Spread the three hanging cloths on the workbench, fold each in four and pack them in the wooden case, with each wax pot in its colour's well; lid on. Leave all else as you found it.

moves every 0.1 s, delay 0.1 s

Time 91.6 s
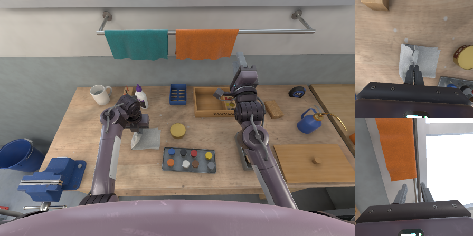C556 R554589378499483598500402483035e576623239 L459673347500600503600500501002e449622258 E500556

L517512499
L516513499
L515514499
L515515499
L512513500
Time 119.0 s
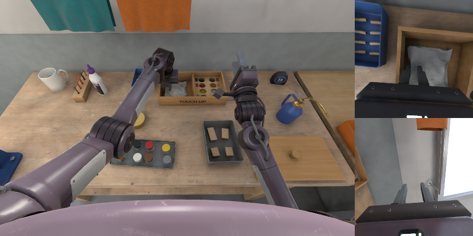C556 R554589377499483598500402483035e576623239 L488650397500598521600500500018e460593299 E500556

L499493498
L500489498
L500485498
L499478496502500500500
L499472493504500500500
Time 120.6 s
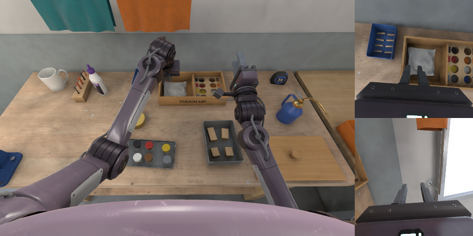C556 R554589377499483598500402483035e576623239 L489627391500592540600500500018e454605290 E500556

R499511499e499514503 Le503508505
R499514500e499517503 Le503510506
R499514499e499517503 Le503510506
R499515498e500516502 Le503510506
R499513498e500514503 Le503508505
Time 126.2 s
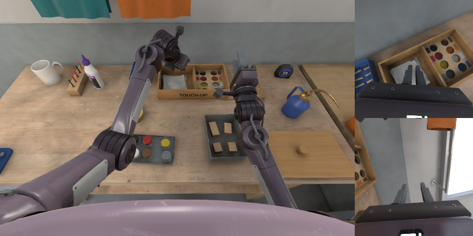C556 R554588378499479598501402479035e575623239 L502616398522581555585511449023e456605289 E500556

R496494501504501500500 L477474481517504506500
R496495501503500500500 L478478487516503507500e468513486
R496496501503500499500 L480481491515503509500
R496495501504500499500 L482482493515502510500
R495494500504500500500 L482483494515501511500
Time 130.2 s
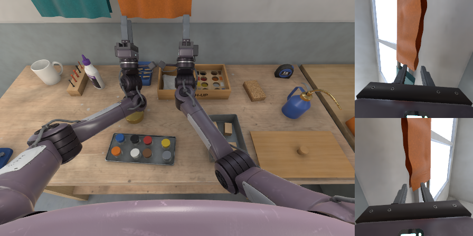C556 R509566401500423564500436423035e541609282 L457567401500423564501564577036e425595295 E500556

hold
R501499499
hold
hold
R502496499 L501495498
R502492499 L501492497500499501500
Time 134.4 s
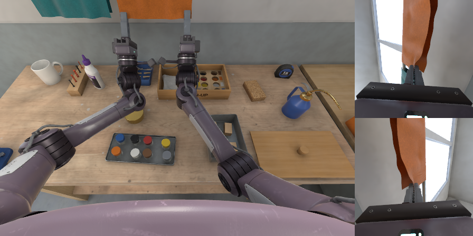C556 R509560399500423564500436423002e543611281 L458561398500423564499564577002e420597292 E500556

hold
R501499499
Re504495508
Re509493512
Re509493513
Re508492512
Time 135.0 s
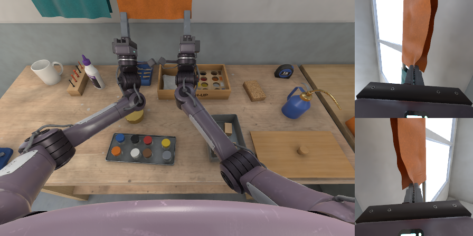C556 R509561399500423564500436423002e547609284 L458561398500423564499564577002e420597292 E500556

R501498498e507492512 L501498498
R501494493498500500500e510497505 L501493494498500500500
R502490488495500500500e515504497 L500488490495500500500
R502484480492501500500 L499483482492501500500
R502482474490501500500 L500480475490501500500
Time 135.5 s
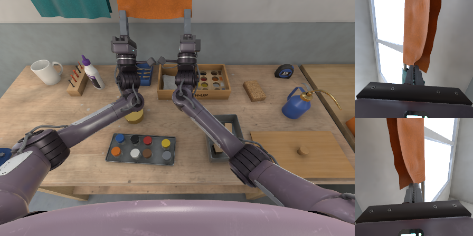C556 R509558395500427569500431427002e555610284 L457558395500427568500568573002e411594288 E500556

R501484469488500500500 L501483471488500500500
R501489468487499500500 L501488470487500500500
R501494467486500500500 L501493469486500501500
R501497467485500500500 L502497467485500501500
R501499466485500501500 L501499466485500500500
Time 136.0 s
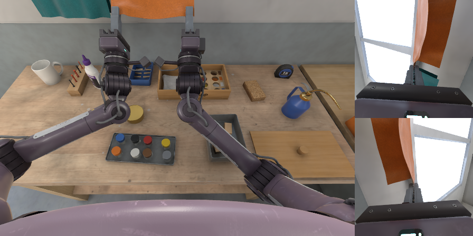C556 R509552379500447584499416447002e564616274 L457552379500446584499584554002e395589278 E500556

R502501466486500501500 L501500465486500500500e482490485
R501506467486500500500 L501505466486500500500
R501511468486501500500 L501511468486500500500
R501517470486501500500 L501517470486500500500
R501522472485500501500 L501521472486500500500
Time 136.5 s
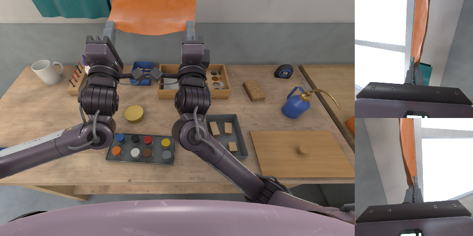C556 R510556362500472596500404472002e560621263 L457556362500472596500596528002e387586269 E500556

R501523475485500501500 L501523476485500500500
R501522479486500500500 L501522479485500500500
R501518486488500500500e487501494 L502518485488500500500
R501513491490500500500e491499502 L502513491491500500500
R501507496e494499503 L502507496495500500500
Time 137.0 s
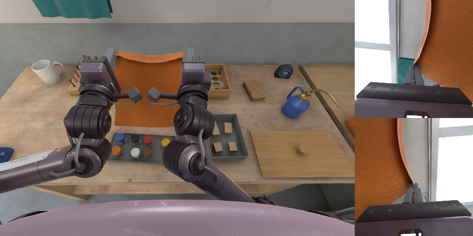C556 R510567351500497600500400497002e554623257 L457567351501497600500600503002e386588266 E500556

R501502498e497499501
Re499499501
hold
R501499499500500500500
hold
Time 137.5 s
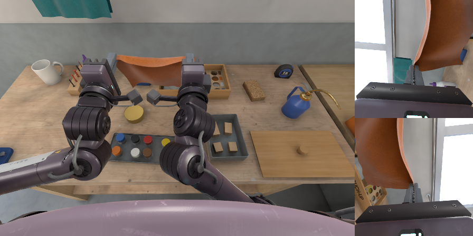C556 R510568350500500600500400500002e553623257 L457568350501500600500600500002e386588266 E500556

hold
hold
hold
R502500498 L501500498
Le501497502
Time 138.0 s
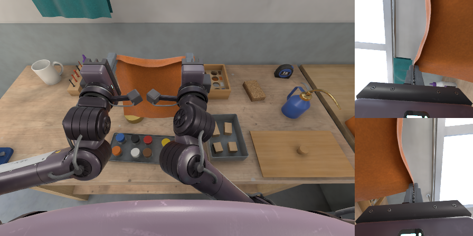C556 R510568350500500600500400500002e553623257 L457568350501499600500600501002e386588266 E500556

Re504495499 Le501495502
Re506491497 Le501492500
Re505492497 L501499499499499500500e501494498
R501500499e512484494 Le502488495
Re516481492 L502500498500500500500e500483494
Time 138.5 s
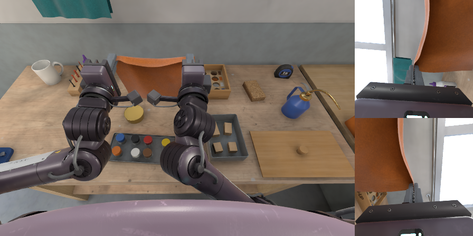C556 R510571350500500600500400500002e556622255 L457571350500500600500600500002e387587265 E500556

R502501498500500500500e515482493 Le499483494
R501501499e513482494 Le499483495
Re512481494 Le500483495
Re511480494 Le501483496
Re511480494 Le501483496
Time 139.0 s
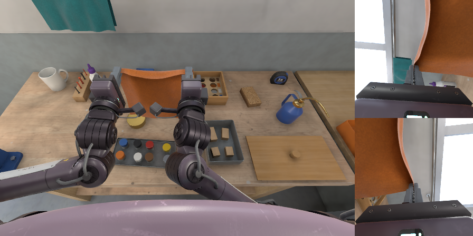C556 R510582351500500600500400500002e564623251 L457582350500500600500600500002e386588262 E500556

Re510480494 Le501484497
Re509480495 Le502484497
Re508480495 Le502484497
Re508480496 L501499499e502484498
Re507480496 Le502485498
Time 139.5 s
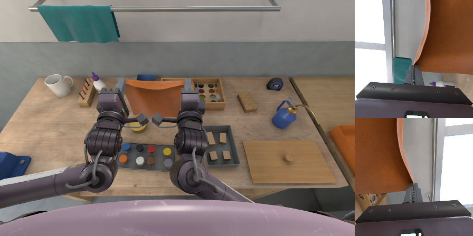C556 R510593350500500600500400500002e569623248 L457593350500500600500600500002e387591260 E500556

Re506480496 Le503485498
Re505480496 Le503485499
R502499499e504480497 Le503485499
Re504480498 Le503486499
R501499499e503481498 Le504487499
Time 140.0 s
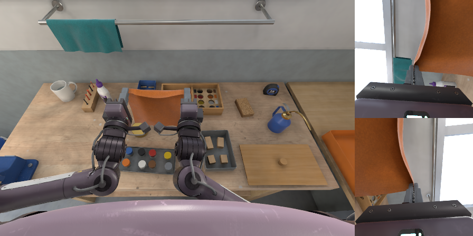C556 R510604351500500600500400500002e572623246 L457604350500500600500600500002e388593259 E500556

Re502485498 L501498499e503490500
Re501490499 Le502493500
hold
Re500496500 Le501497501
hold
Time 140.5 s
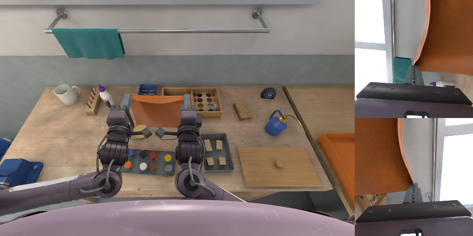C556 R510609351500500600500400500002e573623245 L457609350500500600500600500002e389595259 E500556

hold
hold
hold
hold
hold
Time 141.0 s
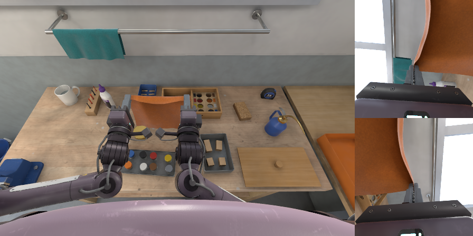C556 R510610351500500600500400500002e573624245 L457610350500500600500600500002e389595259 E500556

B500504500
B500512500
B499522500
B499531500
B499539500
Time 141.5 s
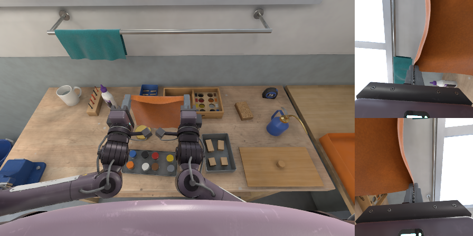C556 R509610350500500600500400500002e568624244 L456610350500500600499600500002e385595258 E500556

B499545500
B499550500
B499554500
B498556500
B498557500
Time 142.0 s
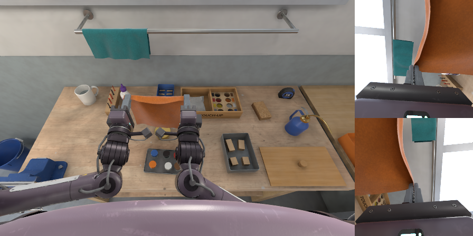C556 R510610350500500600500400500002e572624244 L457610350500500600500600500002e389595258 E500556

B498556500
B499554500
B499550501
B499545501
B499539500
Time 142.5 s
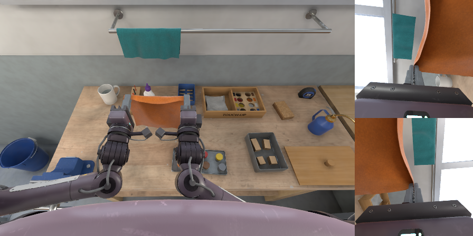C556 R510610351500500600500400500002e572624245 L458610350500500600500600500002e388595259 E500556

B499531499
B499523500
B499513500
B500505500
hold
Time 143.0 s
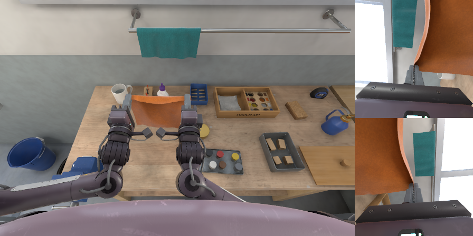C556 R511610351500500600500400500002e575623245 L458610350500500600500600500002e391596259 E500556

hold
hold
hold
hold
hold
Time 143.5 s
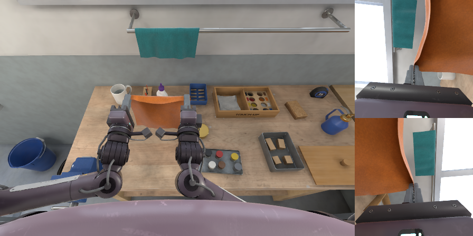C556 R510610350500500600500400500002e572624244 L457610350500500600500600500002e389595258 E500556

hold
hold
hold
hold
hold
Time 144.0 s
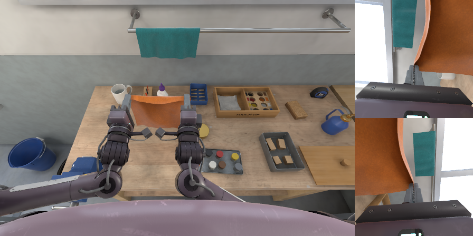C556 R510610351500500600500400500002e573624245 L457610350500500600500600500002e389595259 E500556

R499500503496500500500 L499500503496500500500
R498502507492500500500 L498501507492500500500
R497503511488500500500 L497503511488500500500
R496505514485500500500 L496505514485500500500
R496506515483500501500 L496506515483500500500
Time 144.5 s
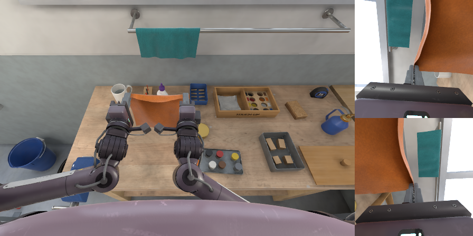C556 R508611355500514599500401514002e566624248 L456611355500514599500599486002e386590260 E500556

R496507513483500500500 L497506514483501500500
R498506511485500500500 L499506511485501500500
R500506509486500500500 L500506508486500500500
R501506508486500500500 L502506507486500500500
R502507508487500500500 L502507508487501501500
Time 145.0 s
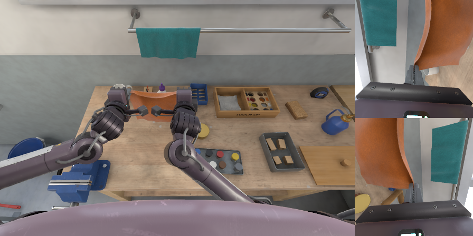C556 R507615362500542591499409542002e555623255 L454615362500541591500591459002e382582261 E500556

R501508509487500500500 L502510508487501501500e513522502
R501511509486500500500 L502513508485500500500e526539504
R501514508485500501500 L500516507484500500500e538548507
R501518503485500501500e492492521 L500519502484500500500e541543509
R501522496486500500500e502493521 L501524495485500500500e538532510
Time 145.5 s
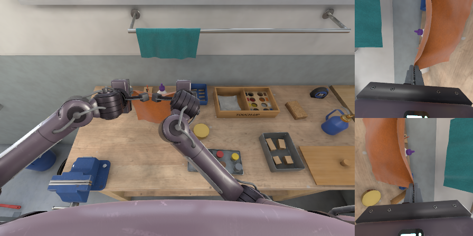C556 R506622367499565576500424565002e547620265 L454621367500564577500577436002e396601263 E500556

R502524488488500500500e506497511 L501525487487500501500
R502526480491500500500e504502497 L501526479490500501500
R501526475494500500500 L501526476494500501500
R500526475497500500500 L500526476
R500526476498500500500 L500526476498501500500
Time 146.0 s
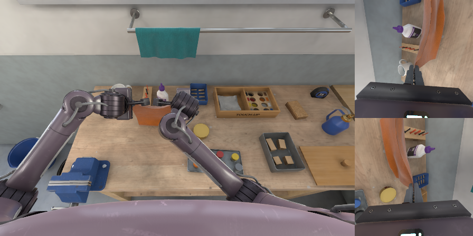C556 R506636358500577564500436577002e550621261 L454636358500577564500564423002e398605259 E500556

R501526477498500500500 L501526477
R502526478498500500500 L502526478498500500500
R502525477498500500500e498504469 L501526477498500500500
R501525476498500500500e497503470 L501525476498500500500
R500525475498500500500 L501525475498500500500
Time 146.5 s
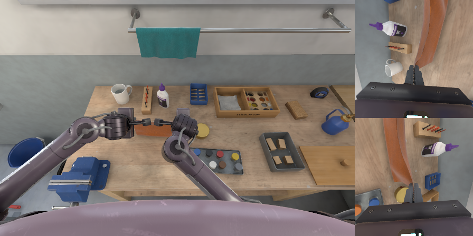C556 R506653345500580561500439580002e551625245 L454652345500579561500561421002e390599251 E500556

R501525475498500500500 L501525475497500500500
R502524476497500500500 L501525475497500500500
R501524475497500500500 L501524475497500500500
R501524474497500500500 L501524475
R501523473497500501500 L501523474498500500500
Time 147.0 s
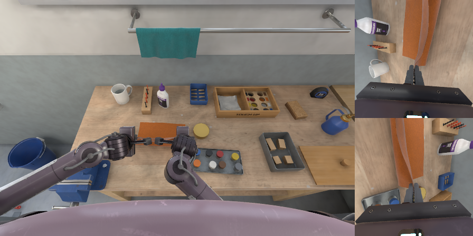C556 R506665333500582557500443582002e555625233 L454665333500582557500557418002e386595247 E500556

R501523473497500501500 L501522472497500500500
R501522472497500500500 L501522471496500501500
R501521471496500500500 L501521472496500501500
R501519471496500500500 L501519471496500500500
R501517470497500500500 L501517469497500500500
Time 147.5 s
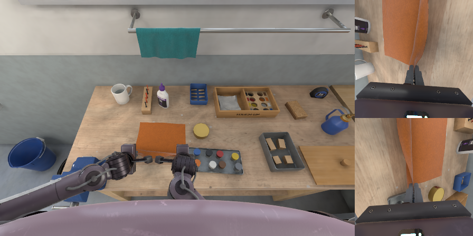C556 R507677318500585552500448585002e558623223 L454677319500585552500552415002e385594244 E500556

R501512473498500500500 L501512472
R501506478 L501506478
R501503487 L501503487
hold
hold
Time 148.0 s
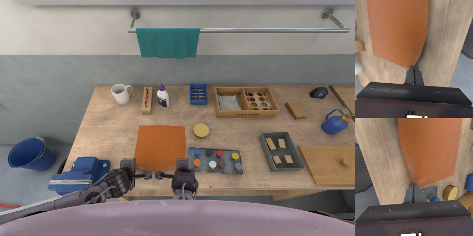C556 R507682308500587550500450587002e560622218 L454682308500586550500550414002e384593243 E500556

hold
hold
hold
hold
R500500499
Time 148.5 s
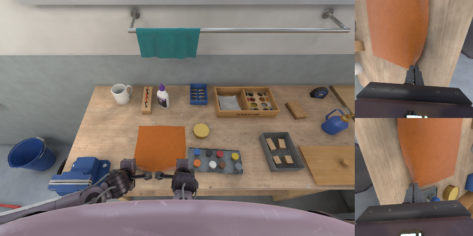C556 R507682308500587550500450587002e560622218 L454682308500586550500550414002e384593242 E500556

hold
hold
hold
hold
R501498498500500500538 L500498498498500500538
R501497497498500500500 L501497497497500500500
